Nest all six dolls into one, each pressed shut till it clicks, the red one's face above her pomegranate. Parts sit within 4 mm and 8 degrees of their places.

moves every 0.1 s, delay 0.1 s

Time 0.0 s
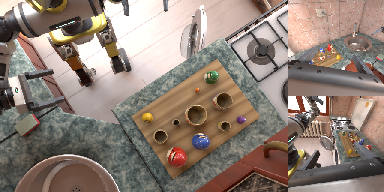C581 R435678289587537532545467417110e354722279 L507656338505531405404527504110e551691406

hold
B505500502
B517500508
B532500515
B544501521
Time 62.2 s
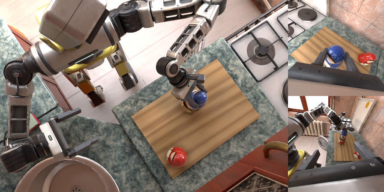C581 R460678257582537543555467423110e381722237 L559714280564565459447499415054e566680361

hold
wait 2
L501504500
L501510500499500499500
L500516500
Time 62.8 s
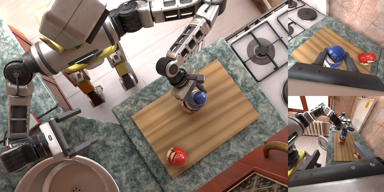C581 R460678257582537543555467423110e381722237 L559715280564565459447499415054e566680361

L499520500
L499521500
L500521500
L500522500
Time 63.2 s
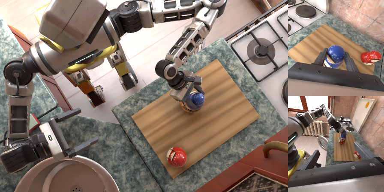C581 R460678257582537543555467423110e381722237 L559724280564565459447499415054e567683361

L500521501
L500516500e500500497
L499510500e500499497
L500504500
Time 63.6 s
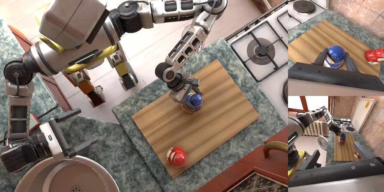C581 R460678257582537543555467423110e381722237 L559733280564565459447499415054e567685359

hold
hold
hold
L500501500500500500531
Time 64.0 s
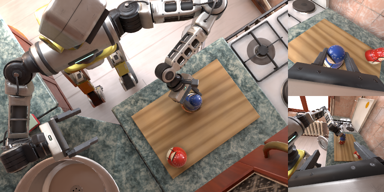C581 R460678257582537543555467423110e381722237 L559734280564564459446499416054e567686359

hold
L500501500
hold
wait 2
L501488494
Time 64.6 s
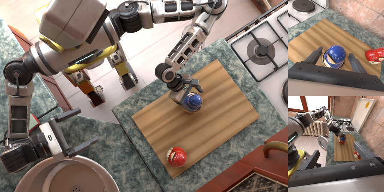C581 R460678257582537543555467423110e381722237 L559734280564564459446499416085e567686359

L500475488
L493466482501501500500
L484464477501502500500
L473477473500504500500e493478465
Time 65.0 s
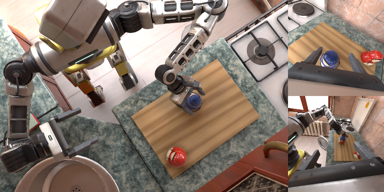C581 R460678257582537543555467423110e381722237 L558725275564565458446499416085e566682355

L466493470500506500500e491482459
L472503462501506500500e490490456
L482509454501506501500e488497457
L488513450500506501500e487501460
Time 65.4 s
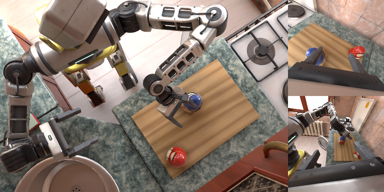C581 R460678257582537543555467423110e381721237 L546719261561565454440500420085e562674337

L489515450500506500500
L490517451500506500500
L492519453500505500500
L495518460500505500500
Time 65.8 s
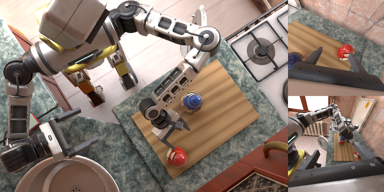C581 R460678257582537543555467423110e381722237 L540725239556566450433500425085e556676320

L497516468500505500500
L499513477
L501510485499502500500
L501506493
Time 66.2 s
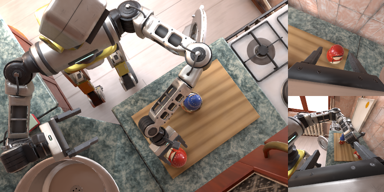C581 R460678257582537543555467423110e381722237 L538732225553566448429501429085e550681310

hold
hold
hold
hold
L504511496
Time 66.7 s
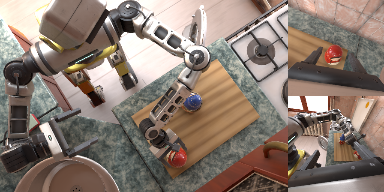C581 R460678257582537543555467423110e381722237 L538734223553566446429500430085e550682309

L507523492e498509495
L508527491
L507523492
L506517495
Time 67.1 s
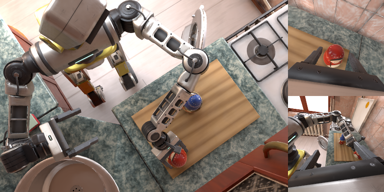C581 R460678257582537543555467423110e381722237 L540742220553566446429500430085e549685307

L504512497
L501506498
L500502499
hold
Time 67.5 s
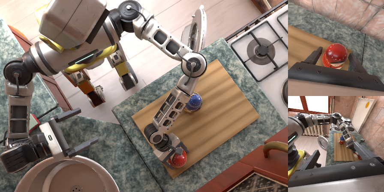C581 R460678257582537543555467423110e381722237 L542748218553566446429500430085e549689306

hold
hold
L500499500500500500460
L500499500500500500460
L500500500500500500460
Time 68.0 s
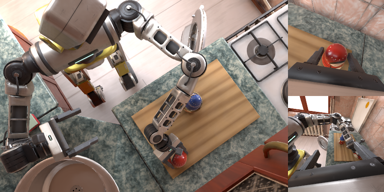C581 R460678257582537543555467423110e381722237 L542748218553566446428500430062e549689306

L500500500500500500490
L501496501500501500490
L501488503500501500490
L502476509500502500500
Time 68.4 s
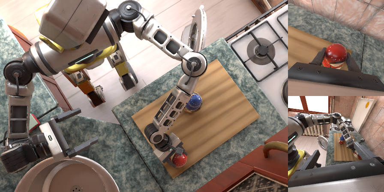C581 R460678257582537543555467423110e381722237 L542746219552566446428500431061e549689307

L504466518500506500500
L507461526500509500500e520477537
L508463532500510500500e521479545
L509466535500510500500e520485550
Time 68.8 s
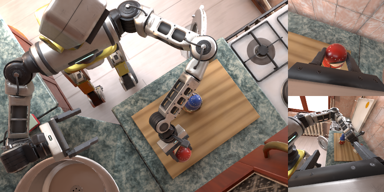C581 R460678257582537543555467423110e381722237 L545731228547566441421500438061e555681317

L509469537500510500500
L510472538500510500500
L511473540500510500500
L511475541500510500500
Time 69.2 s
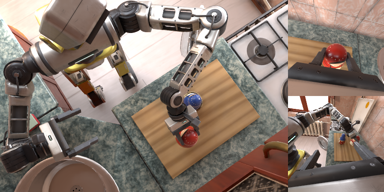C581 R460678257582537543555467423110e381722237 L549718244537565434413500451061e564677340

L511478542501510500500
L511481543501510500500
L511484545500510500500
L511489542500509500500
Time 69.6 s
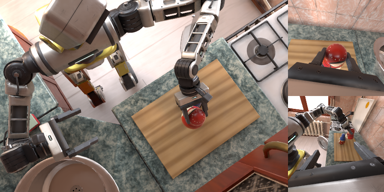C581 R460678257582537543555467423110e381722237 L554708263526566429406500466061e566682365

L510496536500508500500
L507503527501506500500
L505508517501504500500
L503508508500503500500
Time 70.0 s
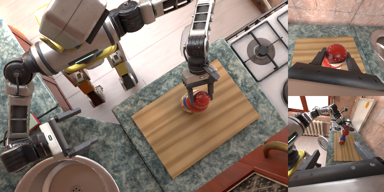C581 R460678257582537543555467423110e381722237 L558707278518566427403500476061e562693384

L501504503
hold
hold
hold
hold
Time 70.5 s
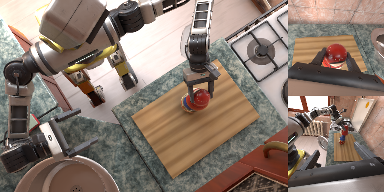C581 R460678257582537543555467423110e381722237 L558709279517566426402500478061e561695387

L499506500500499500500
L498512499500499501500
L499518500
L500522500
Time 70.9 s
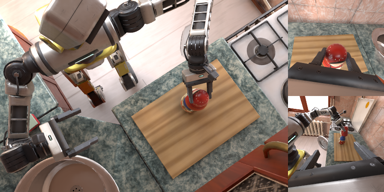C581 R460678257582537543555467423110e381722237 L558712279517566427403499477061e561695388

L500522500
L500522500
L500523500
L500522501
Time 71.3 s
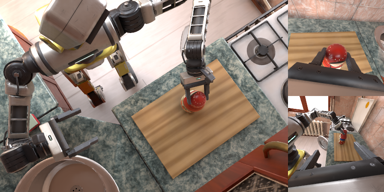C581 R460678257582537543555467423110e381722237 L558723279517566427403499477061e560697390

L500516501
L500510500
L499508500
L499508500
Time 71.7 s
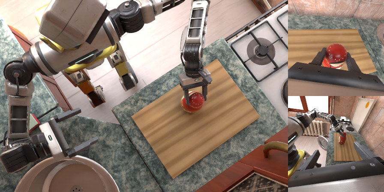C581 R460678257582537543555467423110e381722237 L558729279517566427403499477061e559698391

L500509500
L500511500
L500511500
hold
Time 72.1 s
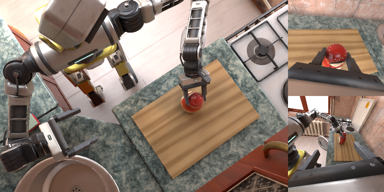C581 R460678258583537543555467423110e381722237 L558730279518564426403500477061e559698391

L500506500
L500501500
L500500500
hold
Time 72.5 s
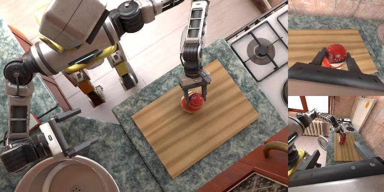C581 R460678257582537543555467423110e381722237 L558730279517565426403500477061e559698391

hold
L499500501501500500533
hold
hold
hold
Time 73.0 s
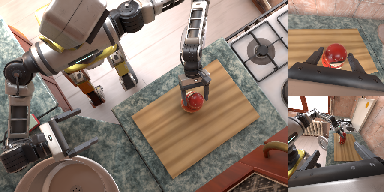C581 R460678257582537543555467423110e381722237 L558730279517565426403500477093e559698391

L501498500
L504490501
L506481504
L504472508e497504503
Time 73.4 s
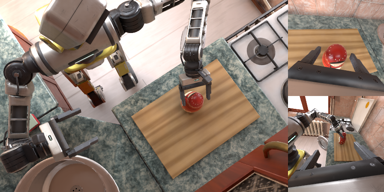C581 R460678257582537543555467423110e381722237 L559728279517565426403500477094e559698391

L501466511e497505503
L499465514e497504503
L496467516e497503504
L494475517e497506504
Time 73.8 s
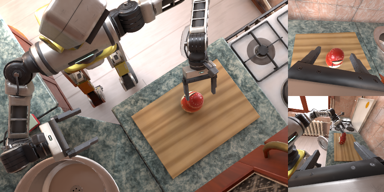C581 R460678257582537543555467423110e381721237 L559714284517566426403500477094e558699393

L494484518e495509506
L495491514e495506507
L496493509e497503503
L497497505e499502500
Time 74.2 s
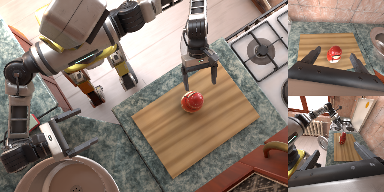C581 R460678257582537543555467423110e381721237 L557706291517565426403500477094e556702396

Le499499501
hold
hold
hold
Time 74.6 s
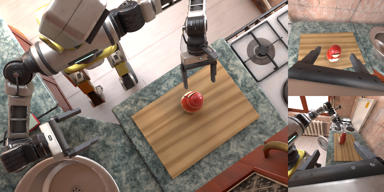C581 R460678257582537543555467423110e381721237 L556705293517566426403500477094e555703396

hold
hold
hold
hold
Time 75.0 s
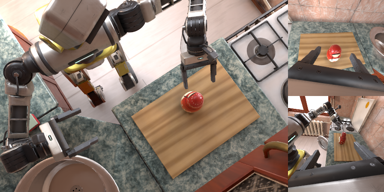C581 R460678257582537543555467423110e381722237 L556705293517566427403500477094e555703396

hold
hold
hold
hold
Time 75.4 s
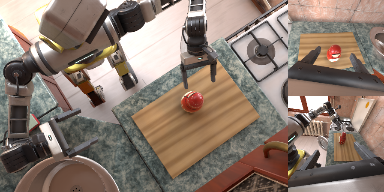C581 R460678257582537543555467423110e381722237 L556705293517566427403500477094e555703396

done
